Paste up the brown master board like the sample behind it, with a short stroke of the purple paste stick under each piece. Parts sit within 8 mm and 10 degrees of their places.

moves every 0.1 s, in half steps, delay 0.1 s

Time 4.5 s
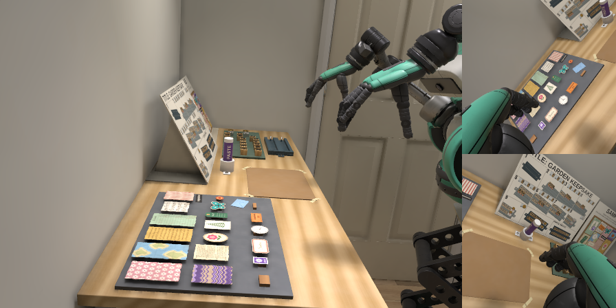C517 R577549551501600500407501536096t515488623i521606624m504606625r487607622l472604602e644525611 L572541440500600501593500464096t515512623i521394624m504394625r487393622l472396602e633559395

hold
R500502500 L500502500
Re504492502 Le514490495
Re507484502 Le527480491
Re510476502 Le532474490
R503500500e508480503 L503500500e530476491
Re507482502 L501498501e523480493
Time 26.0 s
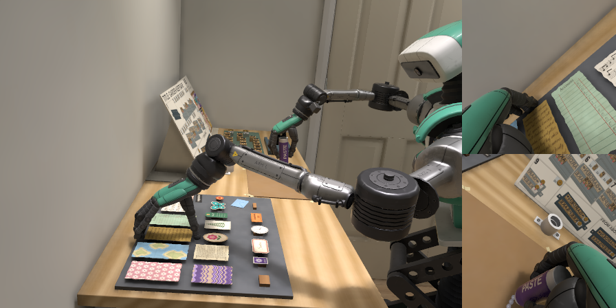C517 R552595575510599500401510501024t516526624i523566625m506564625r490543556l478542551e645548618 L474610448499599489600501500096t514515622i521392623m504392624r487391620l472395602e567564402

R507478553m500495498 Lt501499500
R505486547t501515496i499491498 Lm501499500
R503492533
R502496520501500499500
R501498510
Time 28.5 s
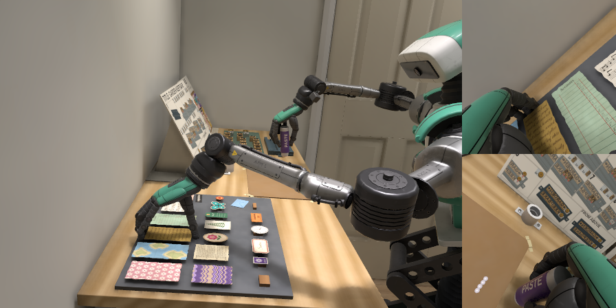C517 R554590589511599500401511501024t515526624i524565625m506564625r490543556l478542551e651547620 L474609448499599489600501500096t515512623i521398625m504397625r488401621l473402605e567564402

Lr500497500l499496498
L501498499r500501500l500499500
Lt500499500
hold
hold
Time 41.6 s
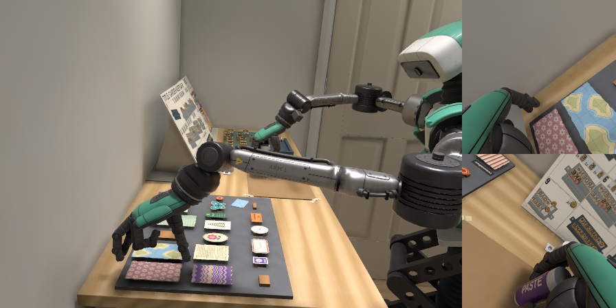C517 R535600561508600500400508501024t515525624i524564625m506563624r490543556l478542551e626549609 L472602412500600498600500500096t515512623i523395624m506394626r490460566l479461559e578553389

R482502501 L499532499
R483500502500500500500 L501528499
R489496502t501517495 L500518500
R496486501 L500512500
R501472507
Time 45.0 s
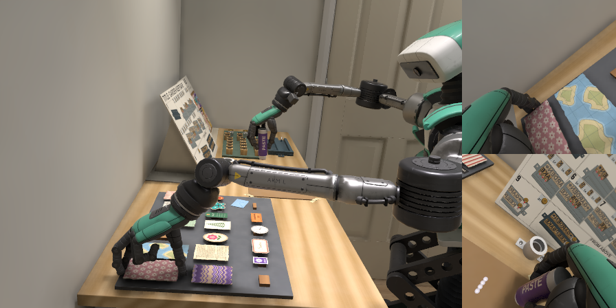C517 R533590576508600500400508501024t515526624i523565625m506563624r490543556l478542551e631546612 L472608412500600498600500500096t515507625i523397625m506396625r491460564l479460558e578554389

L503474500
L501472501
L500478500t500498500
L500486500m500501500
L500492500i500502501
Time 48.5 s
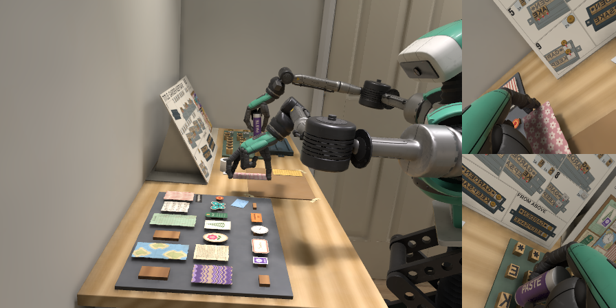C517 R532586621509600498403510523024t515526624i524565625m506564625r490543556l478542551e635546614 L523599527500600498600500499094t514506624i523397625m506397625r491460564l479460558e550550442

Rt501511497i498492497m500496498 L542502594e501500596
Ri499493498 L540504588t501498501i500501500e507502591
Rt501513497i499492498m500496498 L537506582e513504583
Rt502517496i499491498m500495498 L535512571e515506573
Rt502519495i499490497m500493498 L528514561
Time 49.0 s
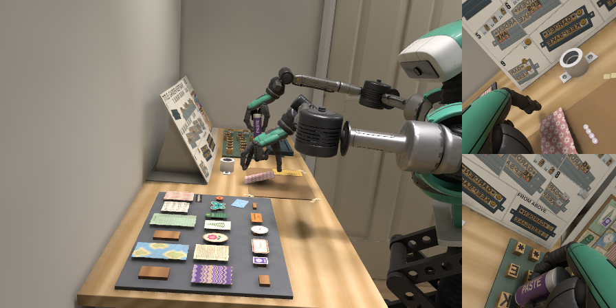C517 R532586621509600498403510523024t515526624i523565625m506564624r490543556l478542551e635546614 L534601550500600498600500499090t515505625i523402627m506397625r491460564l479460558e552550465

L522524548t500499500
Rt502517496m500494498 L517528536i501498499m500505501r500500502l500501501
Rt501515496 L510530520i501498499
Rt501514497i498491498m500495498 L505528509m500504500
Rt501513497i498492498 L501522501t500501500i500496498
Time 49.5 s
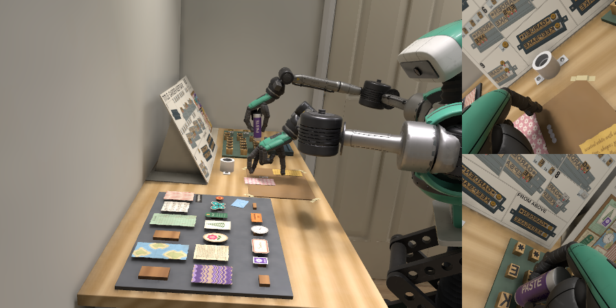C517 R532586621509600498403510523024t515526624i524565625m506564625r490543556l478542551e635546614 L537608558500600498600500499085t515504625i523405627m506401626r491460566l479461559e555553474

Rm500496498 L500516500i500496498
Rt501512497 L500508500i500496498
Rt501511498i499493498 Lt500499500i501492498m500501500r499500499
Rm500497499
Rt501512497 Ll500499499
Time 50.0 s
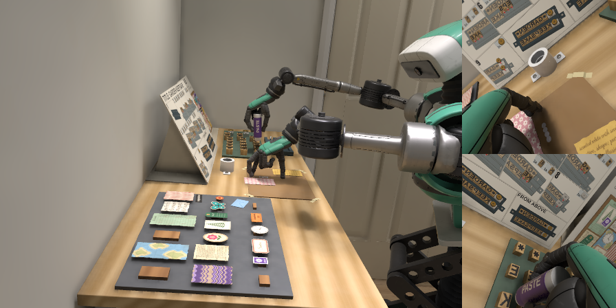C517 R532586621509600498403510523024t515525625i523565625m506564624r490543556l478542551e635546614 L537610559500600498600500499088t515504625i524399626m506403625r490460566l479461559e555555474

L501500499t500495501i500499500m500503501r500500499
Rt501511498 L501494499t500479501i499509502m500510500r500499498l500499498
L500486500t501462498i499518503m500519499r500500497l501500497
Rt501512498m500496499 L499470499t503453492i499524503m500524497r500500497l501499498
L495456494500502500500t503462488i499524498m500522496r500500497l501499498
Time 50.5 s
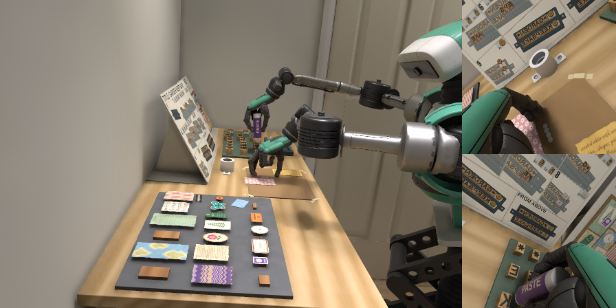C517 R532586621509600498403510523024t515525625i523565625m506564624r490543556l478542551e635546614 L537607559500600498600500499036t516469624i523415628m506421624r490460562l479460556e555554474

Rt501510497m500497499 L482452481500512500500t499525500i501496497m500492501r500500502l500500502e490470471
Rt501508498i499494498 L468454467500522500500t498538505i501490497r500500502
Rt501507498i499495498m500498499 L458464460499530501500
Rt501509498 L454478458497536500500r500500502l500500502
Rt502513497i499493498m500496499 L455486460499538499500r500500502
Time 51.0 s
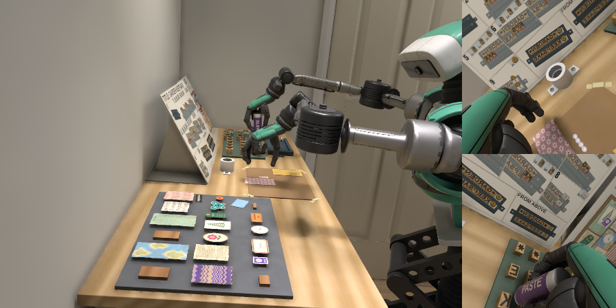C517 R532586621509600498403510523025t515525624i523565625m506564625r490543556l478542551e635546614 L528597551499600497597500477064t515493624i524413626m506413625r490460564l478460558e551549460

Rt502517496i499491498m500494498 L458490460500536500500
Rt502518495i499490497m500493497 L461494463500536500500l501501501
L462496464500538500500
Rt501516496m500494498 L462498464499538501500e500500443
Rt501515496 L463498466497538500500
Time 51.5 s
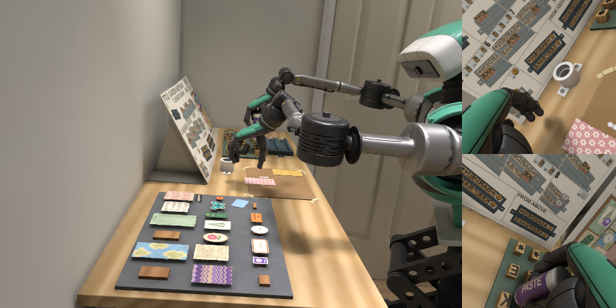C517 R532586621509600498403510523024t515526624i524565625m506564624r490543556l478542551e635546614 L518596542498600497586500448066t515494624i524413626m506413625r490460566l479461560e550550446

L465498467499536499500
Rt501514496i498491498m500495498 L465498467500536500500
L465500467500538500500
L465498467500538500500
L465500467500538500500
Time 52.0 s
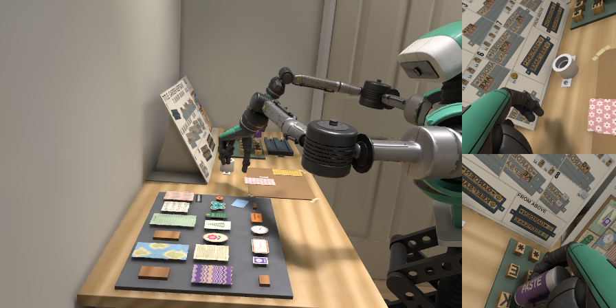C517 R532586621509600498403510523024t515526624i524565625m507564625r490543556l478542551e635546614 L508596532497600497560500420066t515494624i524413626m506413625r490460566l479461560e551552433

Rt502513497i499492498 L463498466500538500500
L462500464497536500500
L462500464499536501500
Rt501513497m500496498 L461500463500538500500e500504500
L457500458500538500500
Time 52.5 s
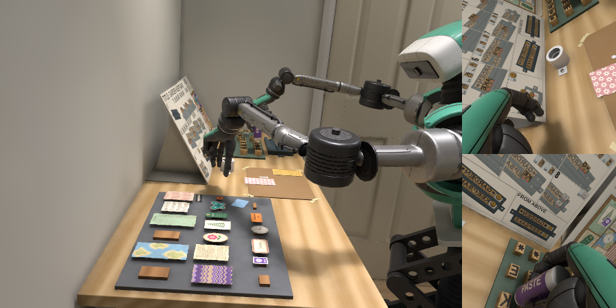C517 R532586621509600498403510523024t515526624i524565626m507564624r490543556l478542551e635546614 L498596523496600498533500406066t515494624i524413626m506413625r490460566l479461560e552554431

L451498455499538501500
L446502452499538501500
L444504451500528500500
L448506452500518500500
L457510458
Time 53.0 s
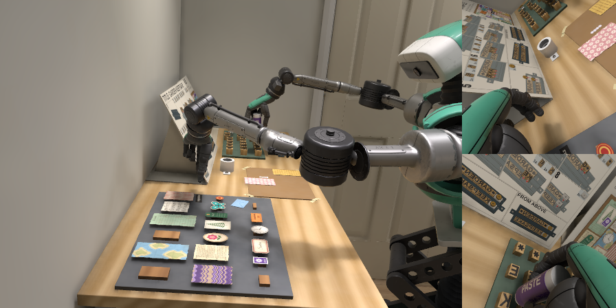C517 R532586621509600498403510523024t515526624i524565626m507564624r490543556l478542551e635546614 L484596511496600500503500400066t515494624i524413626m506413625r490460566l479461560e551556437

L466514469499504501500
L481516482
L495514494
L500508500
L500502500
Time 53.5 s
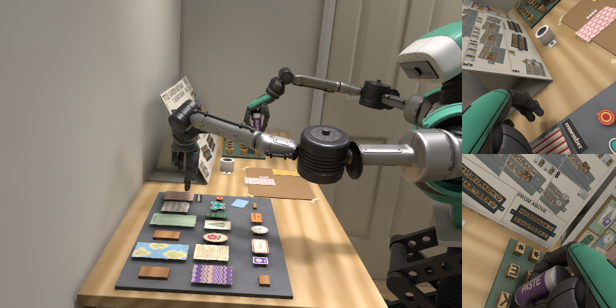C517 R532586621509600498403510523024t515526624i524565626m507564624r490543556l478542551e635546614 L478600505495600499500499400066t515494624i524413626m506413625r490460566l479461560e550556442

hold
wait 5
L501490499
L501482499500498500500
L500474500500490500500
L500468500501482499500
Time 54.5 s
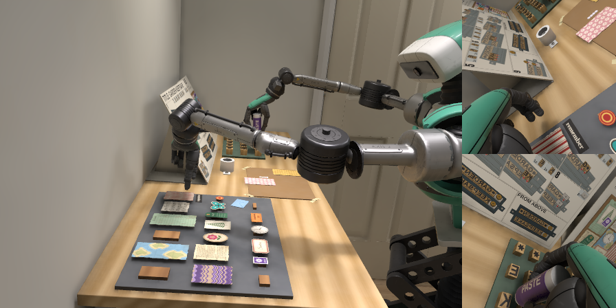C517 R532586621509600498403510523024t515526624i524565626m507564624r490543556l478542551e635546614 L478599505495600499501499400066t515494624i524413626m506413625r490460566l479461560e550556442

Rt501514497i498491497 L501464499501474499500e504482469
L503466497500468500500
L504470496500464500500
L506476495503464500500
L506476495503464500500
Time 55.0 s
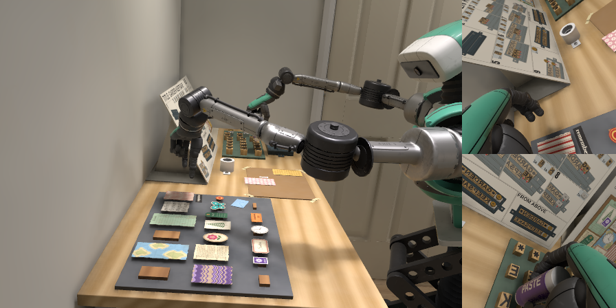C517 R532586621509600498403510523024t515526624i523565625m507564624r490543556l478542551e635546614 L479590505496600498526499403066t515494624i524413626m506413625r490460566l479461560e551552434

L507478493501464499500
L507478493501464499500
L510478493500464500500
L510482491500464500500e508480476
L509482492501464499500
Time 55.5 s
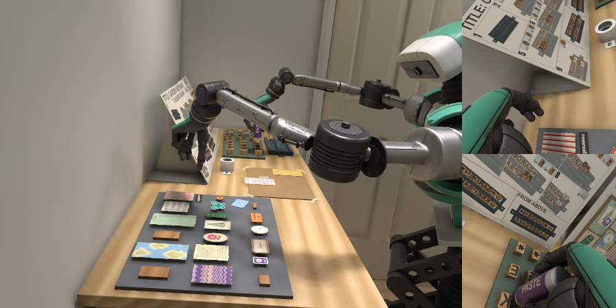C517 R532586621509600498403510523024t515526624i523565625m507564624r490543556l478542551e635546614 L481584503497600498559500419066t515494624i524413626m506413625r490460566l479461560e554548424

L510484491501464499500
L512486489500464500500
L512484489500464500500
L512484489501464499500
L513486488501464499500
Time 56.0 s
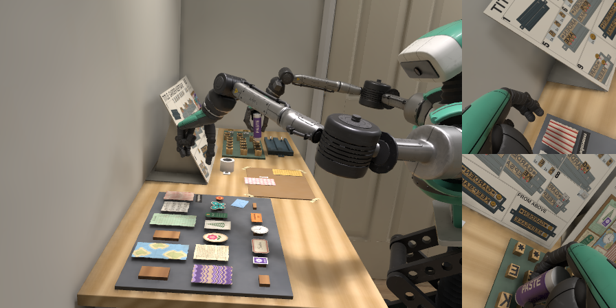C517 R532586621509600498403510523024t515526624i523565625m507564624r490543556l478542551e635546614 L484580501498600498582501443066t515494624i524413626m506413625r490460566l479461560e555545420

L513484488501464499500
L515484489500464500500
L516486488500464500500e504482496
L519486485501464499500
L519486482501464499500
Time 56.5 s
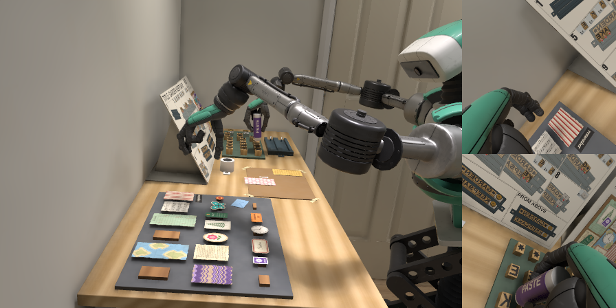C517 R532586621509600498403510523024t515526624i523565625m507564624r490543556l478542551e635546614 L487577498499600499596500470066t515494624i524413626m506413625r490460566l479461560e556542419

L522486480500464500500
L525484477500468500500
L525484480500480500500
L524486481
L518490484
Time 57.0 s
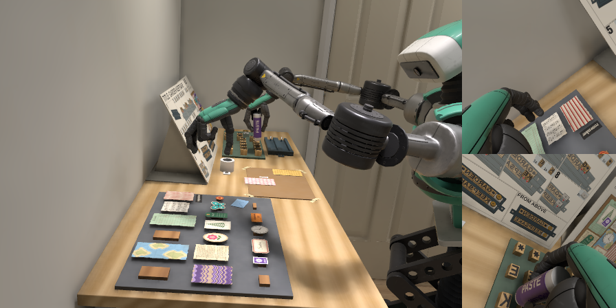C517 R532586621509600498403510523024t515526624i523565625m507564624r490543556l478542551e635546614 L494573492499600500600501500066t515494624i524413626m506413625r490460566l479461560e558540416

L512494489
hold
hold
L500498500
hold
hold
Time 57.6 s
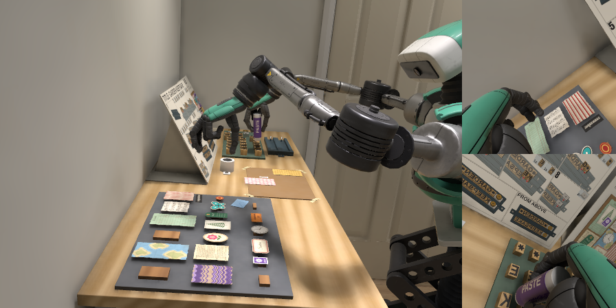C517 R532586621509600498403510523024t515526624i523565625m507564624r490543556l478542551e635546614 L496571490500600500600500499066t515494624i524413626m506413625r490460566l479461560e558540415

Lt500502500i499497500m500505499
Lt500507501i497491501m499521491
Rt500515496m500496499 Lt500514500i494485499m499540469
Lt500515499i494485498m500536460
Lt500511498i495491498m501520462
hold
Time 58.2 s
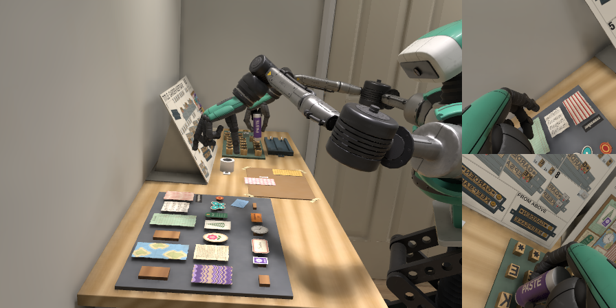C517 R532586621509600498403510523024t514526624i523565625m507565625r490543556l478542551e635546614 L496571490500600500600500499069t515509624i518396624m505454590r490460566l479461560e558540415

hold
Lm500500497
Rt502514497i499491498 Lt499498501i499503501
L504500504t499492501i499508501
L509502513t500489501i500512501
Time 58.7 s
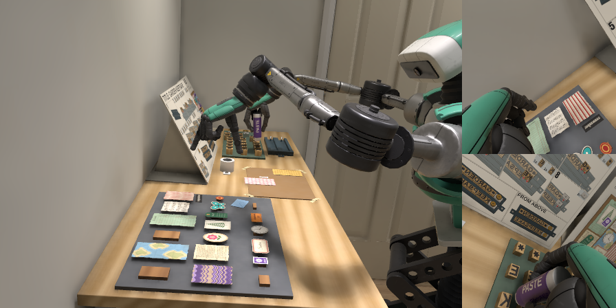C517 R532586621509600498403510523024t514526624i524565625m507565625r490543556l478542551e635546614 L496571490500600500600500499070t515512623i515397625m506456575r490460566l479461560e558540415

Rt502512497i499492498m499496499 L516506523t500486501i500512498
Rt502511497m499497499 L523508534500502500500i500511492
Rt502510498i499493498 L528512545500512500500t500495499i500508490
Rt502509498m500498500 L532514552499524499500t500499497e494496517
Rt502510498 L532514552500532497500t501496493i500502494
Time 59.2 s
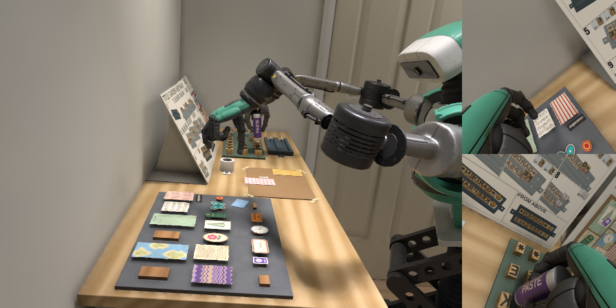C517 R532586621509600498403510523024t515526624i524565626m506565625r490543556l478542551e635546614 L502574501500600499600500490044t515496624i515417616m506456575r490460566l479461560e556540419

L532512550501536499500t500496493
Rm500497499 L530512545500536500500t500496493
L526510541500536500500t500496494
Rt501509498 L524508541500538500500t500495500i500505499m500500499r500500499l500500499
L525510539501538499500t500500499i499500500r500500501l500500499
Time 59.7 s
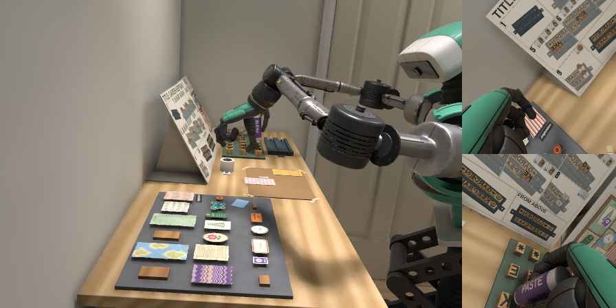C517 R532586621509600498403510523024t515526624i524566626m506565625r490543556l478542551e635546614 L509577512500600499592499461037t516489615i515418613m506456575r490460566l479461560e555541421

L524510538501536499500t500499500i500501500r500500501
L522510536500536500500t500495498i501503499m500500498r500500499l500500499e497502508
L521508535500536500500t499500496i500499500m500500501r500499500l500500501
L523508534500536500500t500501497r500499500l500500501
L523510534501536499500r500500501
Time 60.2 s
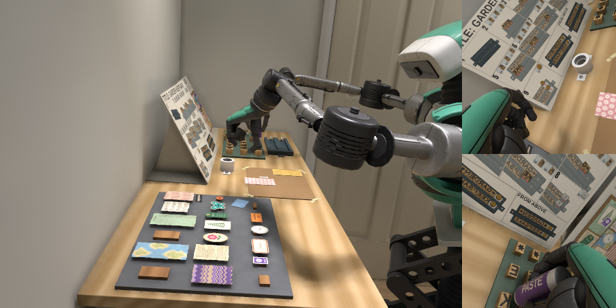C517 R532586621509600498403510523024t515526624i524566626m506565625r490543556l478542551e635546614 L515580523500600499571499430034t515487612i515420612m506456574r490459566l478461560e554543425

L521508535501536499500
L522510536500536500500i500499500
L522512536500536500500
L524512535500536500500
L524512538501536499500
